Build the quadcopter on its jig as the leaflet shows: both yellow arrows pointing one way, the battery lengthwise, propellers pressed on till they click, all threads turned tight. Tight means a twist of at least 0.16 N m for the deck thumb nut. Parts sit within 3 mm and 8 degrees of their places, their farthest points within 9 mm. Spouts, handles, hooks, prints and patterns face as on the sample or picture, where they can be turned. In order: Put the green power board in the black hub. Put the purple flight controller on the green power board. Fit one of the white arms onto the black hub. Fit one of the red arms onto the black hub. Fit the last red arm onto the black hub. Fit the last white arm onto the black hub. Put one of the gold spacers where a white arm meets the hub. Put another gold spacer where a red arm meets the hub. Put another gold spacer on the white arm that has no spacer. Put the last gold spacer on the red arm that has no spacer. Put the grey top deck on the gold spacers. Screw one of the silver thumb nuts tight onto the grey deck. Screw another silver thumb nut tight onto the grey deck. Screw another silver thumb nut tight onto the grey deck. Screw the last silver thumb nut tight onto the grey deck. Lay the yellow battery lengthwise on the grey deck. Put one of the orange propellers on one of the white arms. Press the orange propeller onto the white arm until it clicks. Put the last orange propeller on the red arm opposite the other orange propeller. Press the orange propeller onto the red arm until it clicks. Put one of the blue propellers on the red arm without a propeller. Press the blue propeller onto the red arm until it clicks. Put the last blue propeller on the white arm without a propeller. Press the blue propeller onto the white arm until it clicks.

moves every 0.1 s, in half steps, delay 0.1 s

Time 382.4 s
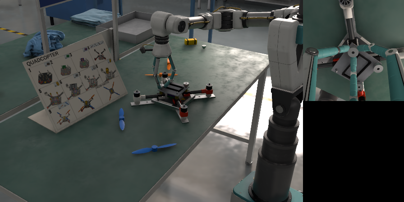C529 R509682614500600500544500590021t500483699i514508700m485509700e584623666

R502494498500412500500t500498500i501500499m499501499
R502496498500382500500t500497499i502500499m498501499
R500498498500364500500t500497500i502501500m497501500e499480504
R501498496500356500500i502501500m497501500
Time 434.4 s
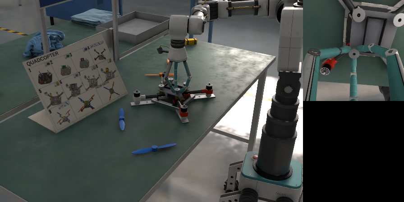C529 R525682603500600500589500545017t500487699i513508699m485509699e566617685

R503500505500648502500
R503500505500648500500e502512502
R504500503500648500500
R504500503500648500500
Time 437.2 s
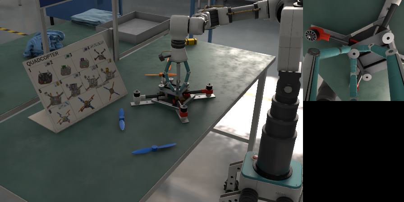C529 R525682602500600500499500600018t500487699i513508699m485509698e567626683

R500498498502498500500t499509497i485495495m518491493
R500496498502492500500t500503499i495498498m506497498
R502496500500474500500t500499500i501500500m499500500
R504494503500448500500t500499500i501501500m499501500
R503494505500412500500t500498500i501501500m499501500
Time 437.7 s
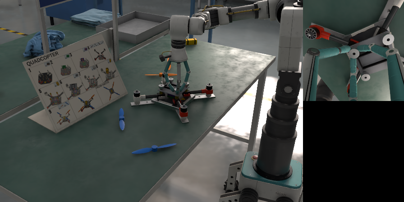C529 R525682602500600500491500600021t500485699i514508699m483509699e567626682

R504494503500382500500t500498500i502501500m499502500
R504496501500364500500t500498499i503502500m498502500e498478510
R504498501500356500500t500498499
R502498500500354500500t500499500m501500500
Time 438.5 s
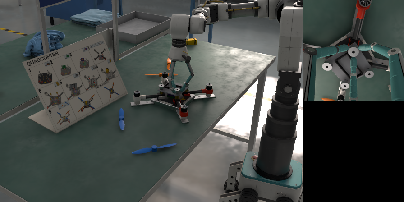C529 R526681603500600500400500499027t500480699i517511699m483510699e567620685

R502500498500352500500i501500501
R502498498500352500500m499500501
R502498498502352500500t500499500i501500500
R502498498502352500500
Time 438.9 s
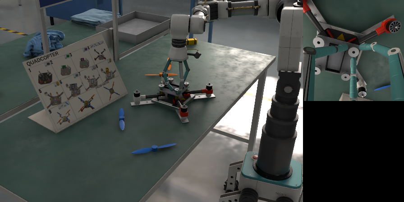C529 R526682603500600500434500425031t500479699i519511700m481511699e567617685

R502498498502352500500
R500498498500352498500e498486500
R500498498500354498500
R500498498500354500500
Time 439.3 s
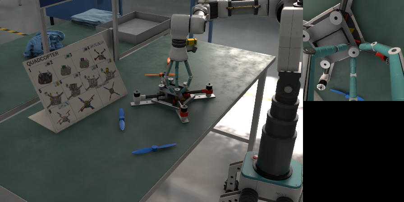C529 R526682603500600500512500401031t500478699i519511699m481511700e566616685

R500498498500352500500
R502498498500352500500
R502498498500352500500e500488500
R502500498500352500500
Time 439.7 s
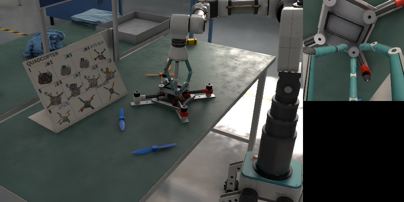C529 R526681603500600500582500443031t500478699i519511699m481511700e566614686

R502500498500356500500
R502502498500376500500
R500502498500402500500
R500502498500440500500
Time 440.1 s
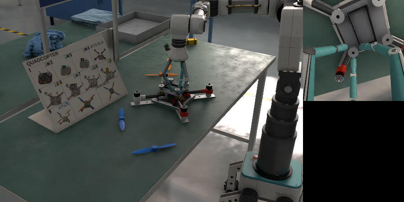C529 R526682603500600500599500517031t500478699i519511699m481511700e566613686

hold
hold
hold
Ri500500501
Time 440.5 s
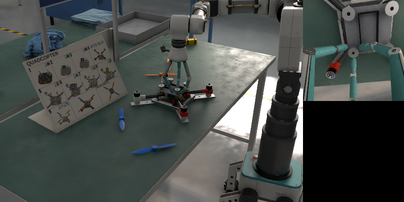C529 R526682603500600500594500535031t500478699i519511700m481511700e566613686

hold
Ri501501501
Rt500502500i498499500m503499499
Rt500504501i495497500m505498500
R500500498500506500500m505498500
R500500498500526500500t500505500i496497500m504498500
R500500498500552500500t500506500i496498500m500500499
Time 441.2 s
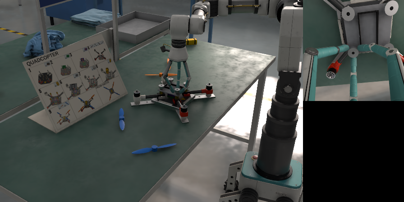C529 R526682603500600500594500533023t500482700i515508700m484509700e566613686

R502500498502588502500t500502499i498499499m502498499e500500500
R502500498502616500500t500506498i492496497m508494497
R502498498500636500500t500509496i487493495m514491495
R502498498500644500500t500510496
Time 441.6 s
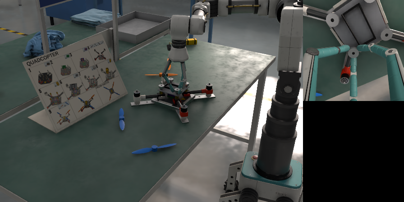C529 R526682603500600500599500484020t500483700i514507699m485509699e566613686

R502498498500646502500i486494495m513492495e500508500
R502498498500646502500t500511496i484493494m515491494
R502498498500648500500t500512496i483492493m517490493
R500498498500648500500t500513496i482492493m517489493
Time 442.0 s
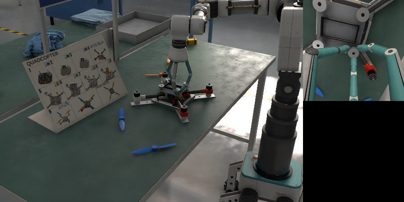C529 R526682603500600500555500416019t500484699i513507699m486509699e566615686

R500498498500648500500e500508498
R500496498500648500500i481493493
R500496498500648500500m517487493
R500498500500648500500
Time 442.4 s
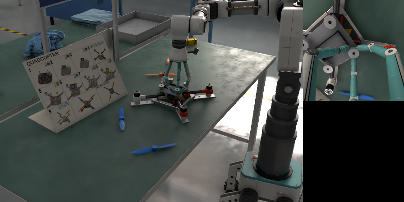C529 R526682603500600500474500403018t500485698i514507699m486510699e566617686

R500498500500648500500
R500498500502648500500e501510496
R502496500502648500500
R502496500502646500500i480494493m516487493
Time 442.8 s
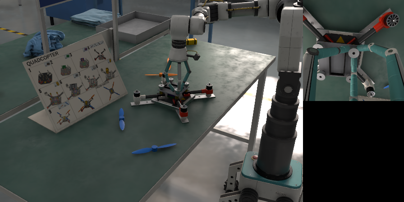C529 R526682603500600500411500455018t500485699i514507699m487509699e567619685

R502498500500646502500
R500498500500648502500
R502496502500648502500e502516500
R502496502500648500500e500494502
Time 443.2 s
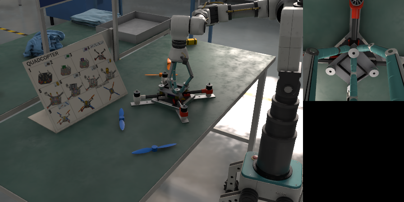C529 R526682603500600500407500536018t500485699i513507699m486508699e567622685

R502496502500648500500e497480504
R502496502500644500500m516489494
R502498500500624500500
R504498501500598500500t500512496m518492493
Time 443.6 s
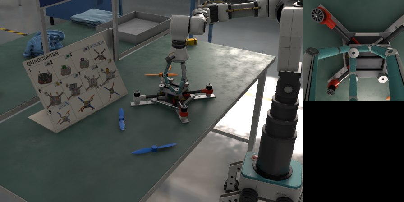C529 R526682603500600500464500593018t500484699i513508699m486507699e567621685

R504498501500560500500e500500500
R504496501502530500500
Ri481491492
hold
